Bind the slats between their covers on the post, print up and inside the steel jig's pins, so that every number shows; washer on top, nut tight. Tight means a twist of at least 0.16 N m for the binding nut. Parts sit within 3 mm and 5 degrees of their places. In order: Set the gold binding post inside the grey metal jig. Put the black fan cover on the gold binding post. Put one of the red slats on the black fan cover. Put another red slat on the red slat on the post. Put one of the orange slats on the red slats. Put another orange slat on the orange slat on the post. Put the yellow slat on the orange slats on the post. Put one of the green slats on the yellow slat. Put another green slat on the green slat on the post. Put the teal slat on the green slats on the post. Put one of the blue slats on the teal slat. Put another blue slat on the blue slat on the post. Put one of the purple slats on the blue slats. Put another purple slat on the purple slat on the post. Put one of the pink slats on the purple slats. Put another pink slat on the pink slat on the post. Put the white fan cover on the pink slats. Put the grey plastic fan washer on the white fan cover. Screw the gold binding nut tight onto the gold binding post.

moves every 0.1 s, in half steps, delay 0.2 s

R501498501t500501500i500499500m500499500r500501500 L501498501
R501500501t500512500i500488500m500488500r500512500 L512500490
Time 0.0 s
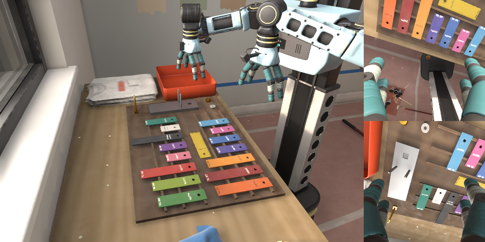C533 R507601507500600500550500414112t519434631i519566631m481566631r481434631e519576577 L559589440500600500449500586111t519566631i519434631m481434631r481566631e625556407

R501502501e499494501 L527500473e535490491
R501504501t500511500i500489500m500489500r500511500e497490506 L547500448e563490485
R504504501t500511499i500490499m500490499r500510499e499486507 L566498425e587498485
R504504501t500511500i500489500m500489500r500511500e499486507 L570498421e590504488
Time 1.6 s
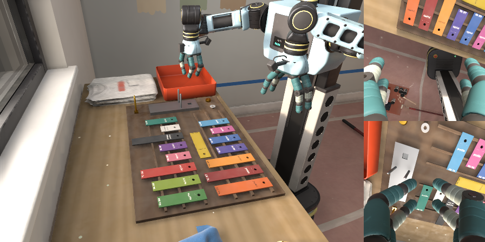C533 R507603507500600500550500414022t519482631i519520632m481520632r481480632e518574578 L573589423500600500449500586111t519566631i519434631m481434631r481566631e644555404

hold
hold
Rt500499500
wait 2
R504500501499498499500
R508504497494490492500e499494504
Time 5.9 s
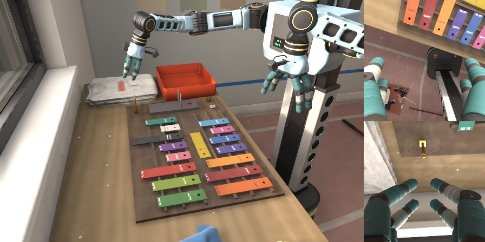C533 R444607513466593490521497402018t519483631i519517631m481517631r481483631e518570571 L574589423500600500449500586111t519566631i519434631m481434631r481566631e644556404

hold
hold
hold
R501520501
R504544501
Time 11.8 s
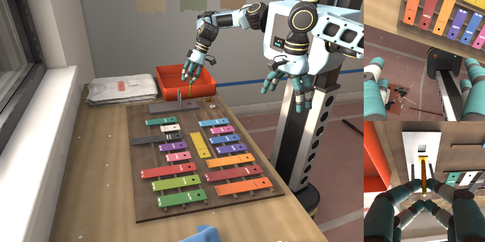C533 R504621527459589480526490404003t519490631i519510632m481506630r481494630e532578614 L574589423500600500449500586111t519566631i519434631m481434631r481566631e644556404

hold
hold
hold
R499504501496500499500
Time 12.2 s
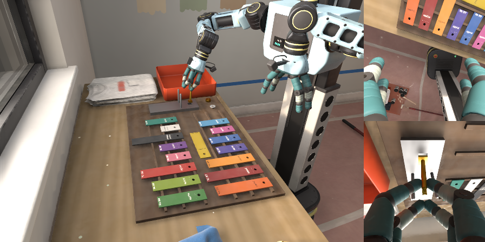C533 R505628527459589480526490404003t519490631i519510632m481506630r481494630e533579614 L574589423500600500449500586111t519566631i519434631m481434631r481566631e644555404

R497508500493500499500
R497508500
R499506501494500500500
R503504503
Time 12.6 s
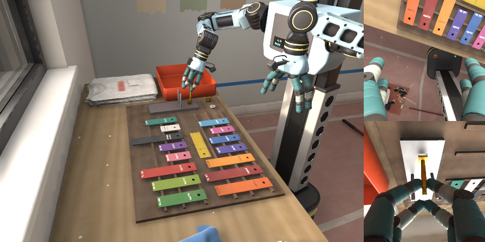C533 R504628527460589478526488404003t519490631i519510632m481506630r481494630e533578615 L574589423500600500449500586111t519566631i519434631m481434631r481566631e644555404

hold
R504502504
R504502504
R503502506
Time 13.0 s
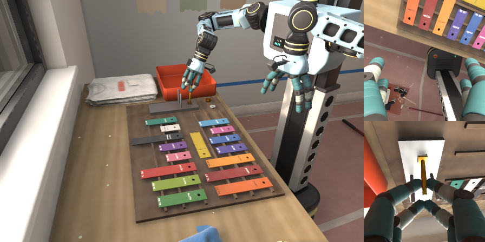C533 R504629527460588476526486404003t519490631i519510632m481506630r481494630e534578616 L574589423500600500449500586111t519566631i519434631m481434631r481566631e644555404

hold
R500502500504500498500
R498504496510502495500
R495506490512502492500
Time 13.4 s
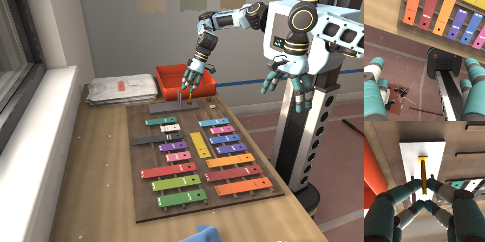C533 R505630527460588476526486404003t519490631i519510632m481506630r481494630e534578617 L574589423500600500449500586111t519566631i519434631m481434631r481566631e644555404

R494506489514502491500
R494508489515500489500
R494506489515500492500
R497504492511500494500
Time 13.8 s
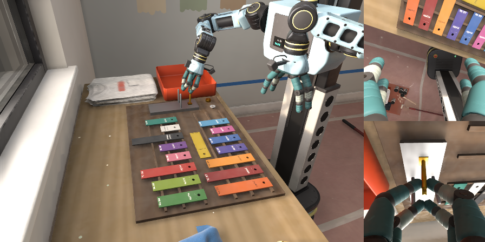C533 R504631526463591482525491404003t519490631i519510632m481506630r481494630e532580613 L574589423500600500449500586111t519566631i519434631m481434631r481566631e644555404

hold
hold
hold
hold
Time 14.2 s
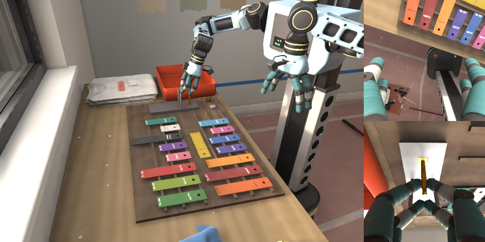C533 R503632525467594488524496403003t519490631i519510632m481506630r481494630e529582608 L574589423500600500449500586111t519566631i519434631m481434631r481566631e644555404

Rt500502499i500495498m500497499r500503499
Rt500501500i500501500m500501500r500501500
Rt500498500i500502500m500502500r500498500
Rt500496500i500504500m500504500r500496500
Rt500489500i500511499m500511500r500488500
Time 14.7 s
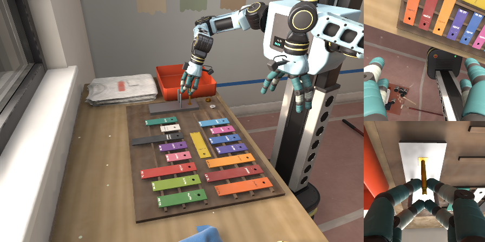C533 R503632525467594488524496403005t519489631i519511632m481507631r481493631e529582608 L574589423500600500449500586111t519566631i519434631m481434631r481566631e644555404

Rt500480500i500520499m500521501r500478501
Rt500484499i500517499m500519500
Rt500491499m500513500r500487500
Rt500498500i500504500r500493500
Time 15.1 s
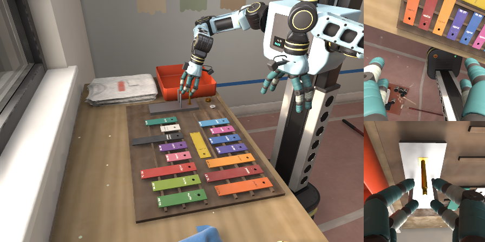C533 R503632525467594488524496403026t519478631i519520632m481517631r481483631e529582608 L574589423500600500449500586111t519566631i519434631m481434631r481566631e644555404

Ri500501500m500503500
R506490503
R512472505
R507446507501498499500
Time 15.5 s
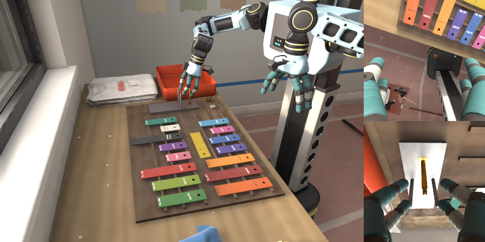C533 R503632525467594488524496403045t519470631i519531631m481530631r481470631e529582608 L574589423500600500449500586111t519566631i519434631m481434631r481566631e644555404

R495422509503494494500
R464424513505490486500
R424446517509484478500
R393474522512480473500
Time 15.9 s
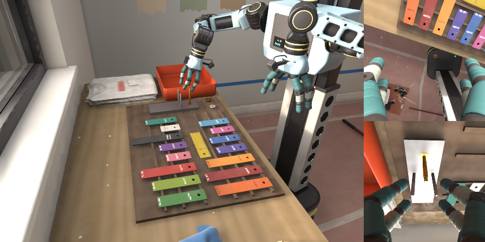C533 R503623526468594488526497404045t519470631i519531631m481530631r481470631e529580608 L574589423500600500449500586111t519566631i519434631m481434631r481566631e644555404

R378494524513478471500
R374500525514478472500
R377504525516478474500
R392504523515480478500
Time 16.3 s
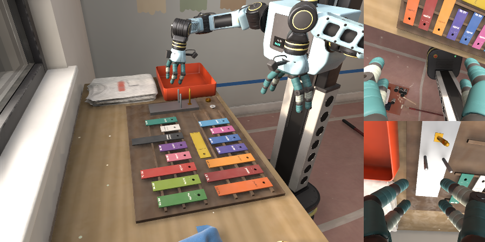C533 R487619529485599492536498407045t519470631i519531631m481530631r481470631e526578604 L574589423500600500449500586111t519566631i519434631m481434631r481566631e644555404

R416504518512484484500
R445502512508490491500
R472502507506494497500
hold
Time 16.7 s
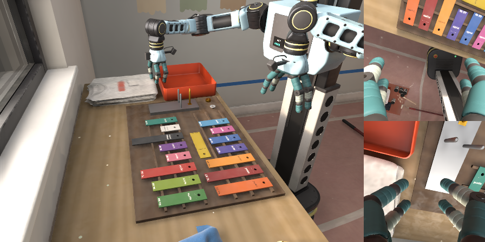C533 R470620533499600498546499411045t519470631i519531631m481530631r481470631e521577592 L573589423500600500449500586111t519566631i519434631m481434631r481566631e644555404

hold
hold
hold
hold
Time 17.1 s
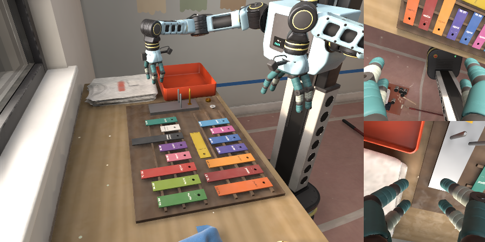C533 R467620533500600500547500412045t519470631i519531631m481530631r481470631e520576588 L574589423500600500449500586111t519566631i519434631m481434631r481566631e644555404

hold
B501504498
B504512496
B507521493
B510529489
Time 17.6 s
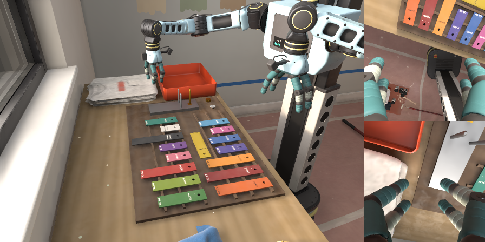C533 R467620533500600500547500412045t519470631i519531631m481530631r481470631e520576588 L573588423500600500450500586111t519566631i519434631m481434631r481566631e644555404

B513537486
B516544484
B518551482
R503498500 B520556480
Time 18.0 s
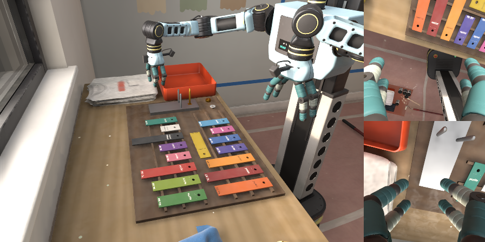C533 R470620525500600500544500410045t519470631i519531631m481530631r481470631e524576579 L572589411500600500452500588111t519566631i519434631m481434631r481566631e643556391

B521560478
B522564477
B523567476
B524568475
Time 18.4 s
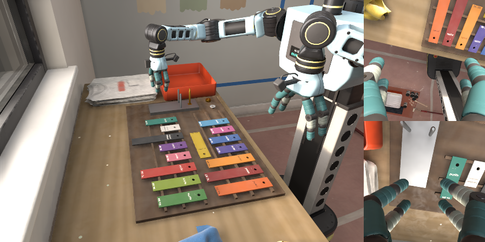C533 R474620511500600500539500408045t519470631i519531631m481530631r481470631e532576561 L570589392500600500457500590111t519566631i519434631m481434631r481566631e639555367

B525567475
B524566475
B523564476
B522561478
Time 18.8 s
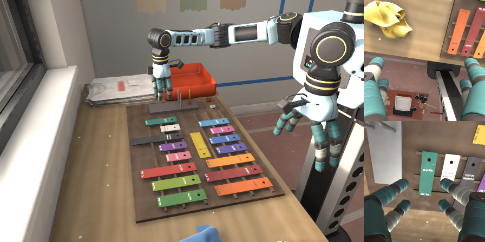C533 R479620491500600500532500405045t519470631i519531631m481530631r481470631e539576539 L565589364500600500465500594111t519566631i519434631m481434631r481566631e632555337

B520557480
B518552481
B516545483
B513538486
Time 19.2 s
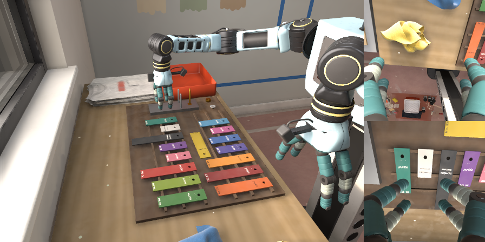C533 R481620474500600500525500403045t519470631i519531631m481530631r481470631e545576518 L559589342500600500471500596111t519566631i519434631m481434631r481566631e624555310

B510531489
B508523492
B505513495
hold
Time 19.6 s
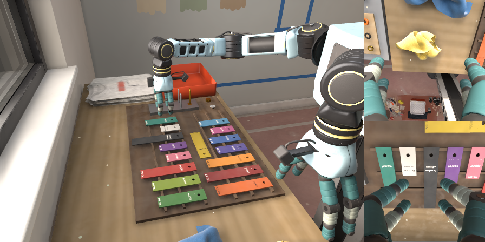C533 R482620464500600500522500402045t519470631i519531631m481530631r481470631e548576504 L554589329500600500475500597111t519566631i519434631m481434631r481566631e618555293

hold
hold
hold
hold
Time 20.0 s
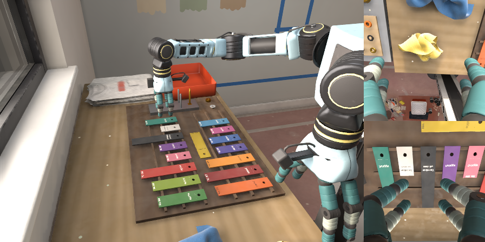C533 R482620463500600500521500402045t519470631i519531631m481530631r481470631e548576501 L554588328500600500475500597111t519566631i519434631m481434631r481566631e616555289

hold
hold
hold
R503502500
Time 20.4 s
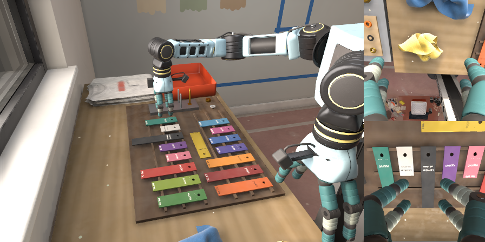C533 R482620463500600500521500402045t519470631i519531631m481530631r481470631e548576501 L554589327500600500475500597111t519566631i519434631m481434631r481566631e616555290

R504522496
R507548490
R507584487
R507606487
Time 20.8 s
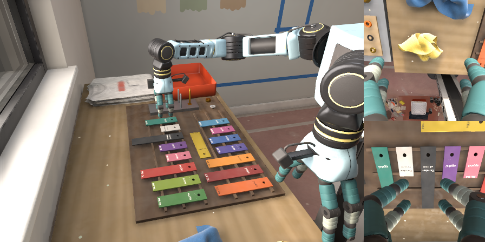C533 R482621463500600500521500402045t519470631i519531631m481530631r481470631e548576501 L554589328500600500475500597111t519566631i519434631m481434631r481566631e616555290

R507602490
R505582494500498500500
R506550497
R503524500
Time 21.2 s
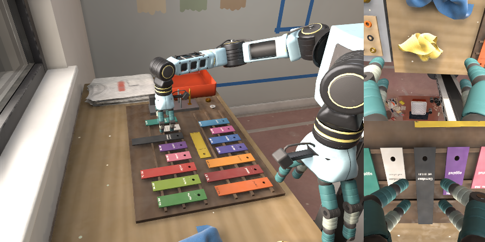C533 R483638460500600500521500402045t519470631i519531631m481530631r481470631e549582499 L554589328500600500475500597111t519566631i519434631m481434631r481566631e616555290

hold
hold
hold
R499510501499502501500
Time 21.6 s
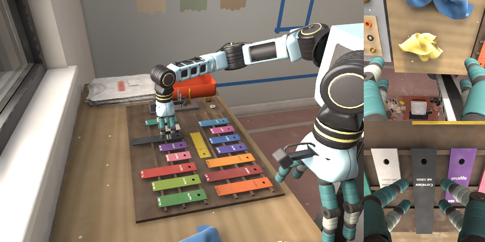C533 R483642460500600500522500402045t519470631i519531631m481530631r481470631e549584499 L554589328500600500475500597111t519566631i519434631m481434631r481566631e616555290

R497522500
R497530500
R500528500
hold
R503508500
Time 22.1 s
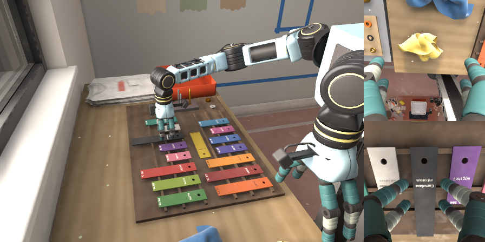C533 R482645460500600500521500402045t519470631i519531631m481530631r481470631e549585498 L554589328500600500475500597111t519566631i519434631m481434631r481566631e616555290

hold
hold
hold
Rt500505500i500495500m500495500r500505500
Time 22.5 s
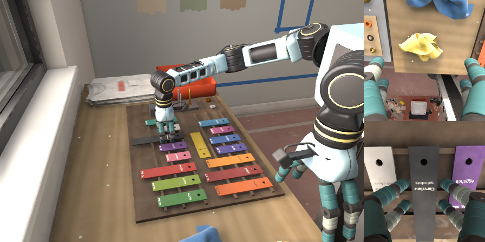C533 R482648460500600500521500402045t519470631i519531631m481530631r481470631e549586497 L554589328500600500475500597111t519566631i519434631m481434631r481566631e616555290

hold
Rt500505500i500495500m500495500r500505500
Rt500505500i500495500m500495500r500506500
Rt500505500i500495500m500495500r500506500
Rt500505500i500495500m500495500r500506500
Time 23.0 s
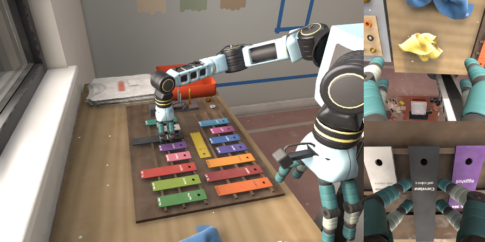C533 R482648460500600500521500402035t519475631i519526631m481526631r481474631e549586497 L554589328500600500475500597111t519566631i519434631m481434631r481566631e616555290

Rt500502499i500498499m500498499r500503499
Rt500505498i500492498m500493498r500508497
Rt500508498i500488497m500489497r500512496
Rt500508498i500488497m500488497r500512497
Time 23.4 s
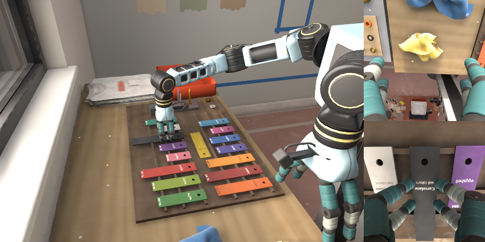C533 R482647460500600500521500402027t519479631i519523631m481522631r481479631e549586498 L554589328500600500475500597111t519566631i519434631m481434631r481566631e616555290

R501490501t500507498i500489496r500512496
R501470501m500489496
R502440504
R505408510
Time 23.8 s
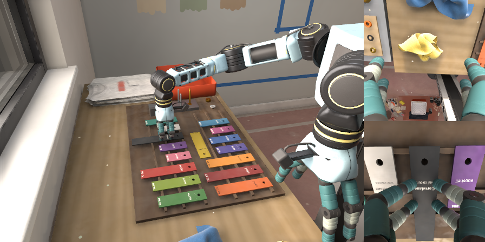C533 R482647460500600500521500402021t519482630i519519630m481519630r481482630e549586497 L554589328500600500475500597111t519566631i519434631m481434631r481566631e616555290

R510392525
R513390550
R518406579e519458553
R523428602
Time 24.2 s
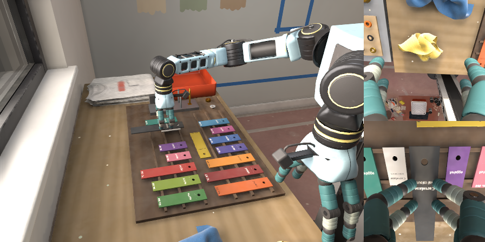C533 R483633462499600500521500402021t519482630i519519630m481519630r481482630e549582500 L554589328500600500475500597111t519566631i519434631m481434631r481566631e616555290

R526452619
R530472628
R530486630
R530494630
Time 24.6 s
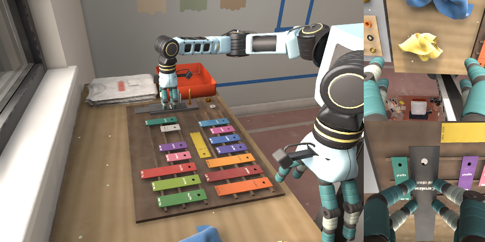C533 R486622478499600499521500402021t519482630i519519630m481519630r481482630e554576510 L554589328500600500475500597111t519566631i519434631m481434631r481566631e616555290

R530496630
R531498632
R531500629
R530504628
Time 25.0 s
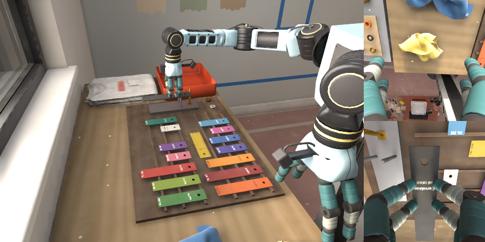C533 R491621500499600499521499402021t519482630i519519630m481519630r481482630e563573521 L554589328500600500475500597111t519566631i519434631m481434631r481566631e616555290

R524514607
R517524576
R512526543
hold
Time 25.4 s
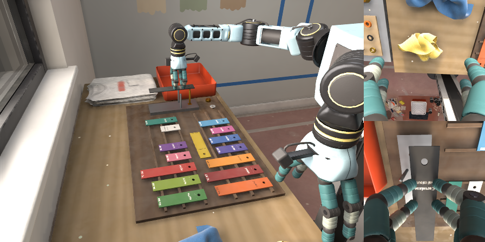C533 R495622519500600499521499402021t519482630i519519630m481519630r481482630e571570527 L554589328500600500475500597111t519566631i519434631m481434631r481566631e616555290

hold
hold
hold
hold
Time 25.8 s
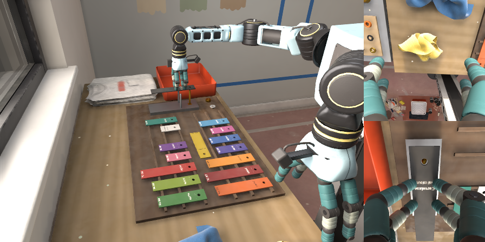C533 R496625523500600500521500402021t519482630i519519630m481519630r481482630e573570528 L554589328500600500475500597111t519566631i519434631m481434631r481566631e616555290

hold
R503498497
hold
R503498497
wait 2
R500498497
R499498499
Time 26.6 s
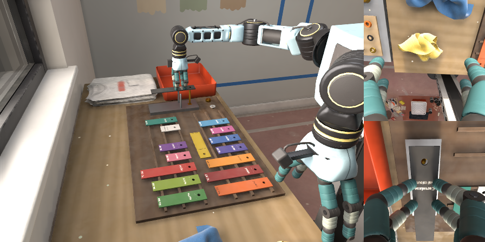C533 R496625523500600500521500402021t519482630i519519630m481519630r481482630e573570528 L554589328500600500475500597111t519566631i519434631m481434631r481566631e616555290

R499500499500498500500
R500504500
R501512499
R501520499
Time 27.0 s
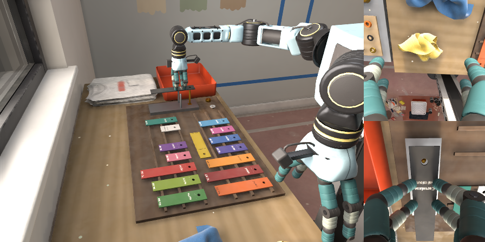C533 R495625523500600500521500402021t519482630i519519630m481519630r481482630e572570528 L554589328500600500475500597111t519566631i519434631m481434631r481566631e616555290

R501526499
R503532500
R503542500
R504556498
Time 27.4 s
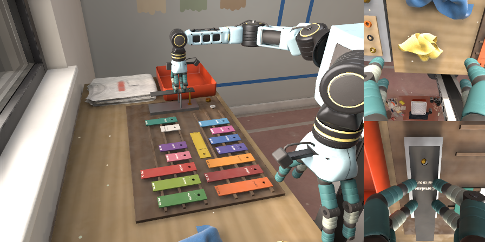C533 R495629523500600500522500402021t519481630i519519630m481519630r481481630e572571527 L554589328500600500475500597111t519566631i519434631m481434631r481566631e616555290

R504564498
R504568498
R501558499
R501544499
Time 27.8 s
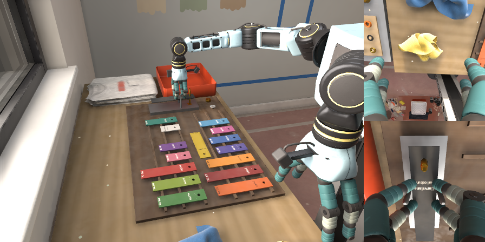C533 R495638523500600500522500402021t519481630i519519630m481519630r481481630e571573527 L554589328500600500475500597111t519566631i519434631m481434631r481566631e616555290

R503526497
hold
hold
hold
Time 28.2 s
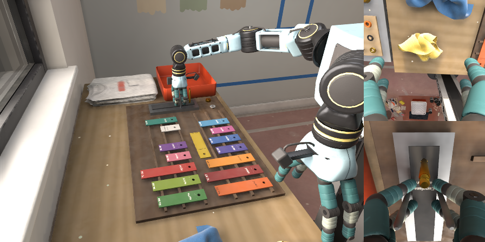C533 R495645523500600500522500402021t519481630i519519630m481519630r481481630e571576526 L554589328500600500475500597111t519566631i519434631m481434631r481566631e616555290

hold
Rt500506498i500491497m500491497r500510496
Rt500499500i500499500m500499500r500501499
Rt500491501i500508501m500508501r500492501
Rt500488501i500512501m500512501r500489501
Rr500489501
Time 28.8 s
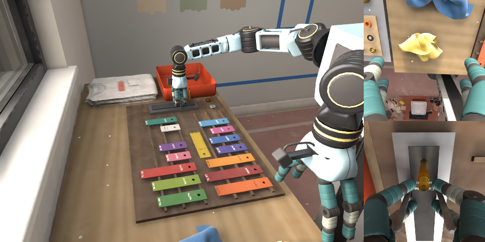C533 R495645523500600500522500402022t519481630i519519630m481519630r481481630e571576526 L554589328500600500475500597111t519566631i519434631m481434631r481566631e616555290

Rt500495500
hold
hold
R503486500
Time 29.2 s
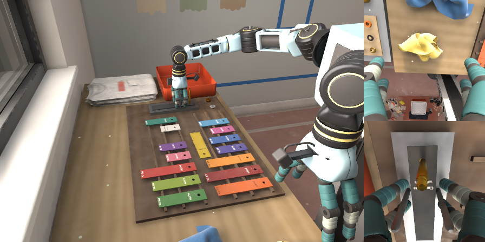C533 R495645523500600500522500402044t519469631i519530631m481530631r481470631e571576526 L554589328500600500475500597111t519566631i519434631m481434631r481566631e616555290

R503464500
R503432500
R501398499
R509384484
R521390457
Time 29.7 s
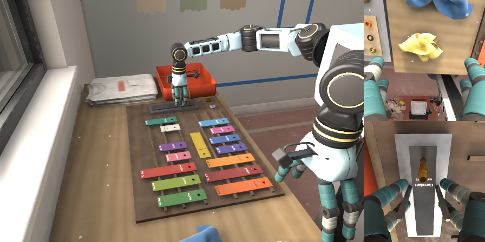C533 R495641523500600500522500402045t519469631i519530631m481530631r481469631e571574527 L554589328500600500475500597111t519566631i519434631m481434631r481566631e616555290

R538418426
R551454397
R560484381
R564502374
